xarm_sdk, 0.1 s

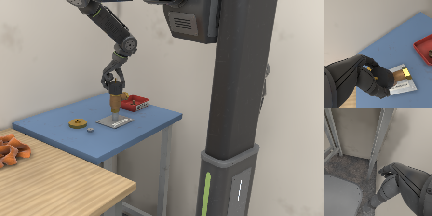R 107 -243 634, -7 36 -93, 98 -15 -13, 81, tips 13 -10 103, 18 89 104, 3 90 105, -11 90 102, -24 88 86. L 437 80 980, -22 -10 -97, -84 -49 24, 54, tips 13 -3 105, 20 -69 105, 5 -70 105, -8 -36 47, -18 -35 42. Base. Camera -701 929 1402, 67 -66 -34, -69 -72 6
right.set_servo_cartesian([106.6, -242.6, 634.4, -171.8, -20.2, 78.6])
right.set_gripper_position(850)
right.move_thumb(12.6, -10.4, 103.3)
right.move_index(17.7, 89.0, 104.3)
right.move_middle(3.3, 89.6, 105.3)
right.move_ring(-10.5, 89.9, 102.2)
right.move_little(-23.6, 87.9, 85.7)
left.set_servo_cartesian([437.3, 79.9, 979.8, 166.1, 1.2, -59.7])
left.set_gripper_position(571)
left.move_thumb(13.2, -2.7, 104.7)
left.move_index(20.0, -69.1, 105.5)
left.move_middle(4.8, -69.9, 104.9)
left.move_ring(-8.4, -36.2, 46.6)
left.move_little(-18.4, -34.7, 42.3)
base.move(0.0, 0.0, 0.0)

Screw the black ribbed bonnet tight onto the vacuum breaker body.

right.set_servo_cartesian([106.5, -242.3, 634.6, -171.9, -20.2, 78.6])
left.set_servo_cartesian([435.0, 79.2, 978.7, 165.6, 0.4, -100.7])
left.set_gripper_position(413)
left.move_thumb(11.7, -18.3, 104.7)
left.move_index(19.0, -58.4, 104.5)
left.move_middle(5.3, -62.5, 103.8)
left.move_ring(-8.6, -35.9, 46.8)
left.move_little(-18.2, -34.7, 42.2)
base.move(-0.1, 0.0, 0.0)
